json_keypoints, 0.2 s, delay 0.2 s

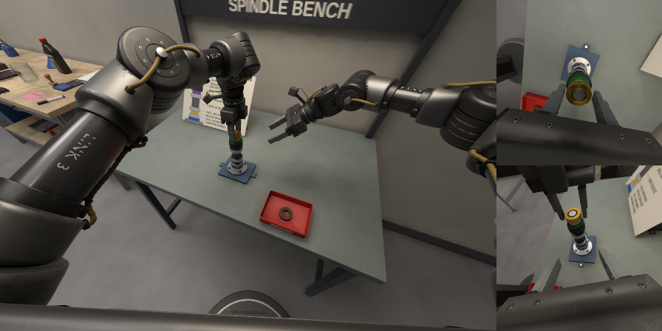R 650 -62 230, 7 76 -64, 100 -9 0, 72. L 662 74 215, 0 0 -100, 96 -27 0, 51. Camera 129 3 624, 67 3 -74, 4 -100 0
{"right": {"points": [642.2, -153.8, 306.5, 604.3, -58.2, 229.5, 695.7, -66.0, 229.5]}, "left": {"points": [661.9, 74.0, 334.8, 696.0, 64.1, 214.8, 627.7, 83.6, 214.8]}}

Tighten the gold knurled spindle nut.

{"right": {"points": [642.2, -153.9, 306.6, 604.4, -58.2, 229.6, 695.7, -66.1, 229.6]}, "left": {"points": [661.8, 73.6, 334.7, 689.7, 95.5, 214.7, 634.2, 51.7, 214.7]}}
